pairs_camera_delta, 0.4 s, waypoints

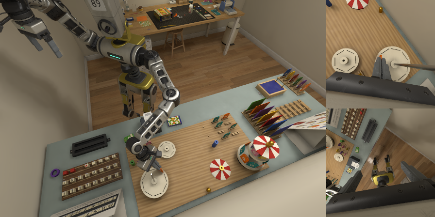R -485 -244 619, 2 58 82, -90 -35 27, 110. L -25 302 750, 48 68 56, -46 74 -50, 1. Base. Camera 921, -2 -58 -82

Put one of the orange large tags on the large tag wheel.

R: position x=+0 y=+0 z=+0 | L: position x=+3 y=+2 z=+2 rotation rx=+2.4 ry=-4.2 rz=+2.9 grip=-1
